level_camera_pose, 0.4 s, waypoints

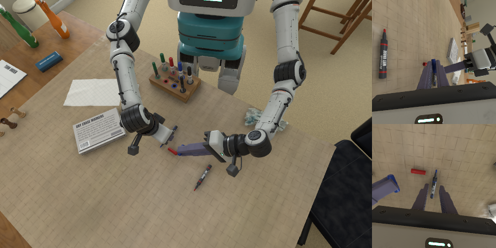R -122 691 287, 15 96 21, -82 0 57, 32. L -54 656 209, -86 51 9, -48 -85 19, 13. Camera 1598, -6 90 43, 100 7 0
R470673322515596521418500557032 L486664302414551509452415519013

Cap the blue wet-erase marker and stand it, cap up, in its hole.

R470679322 L486664302414551509452415519000
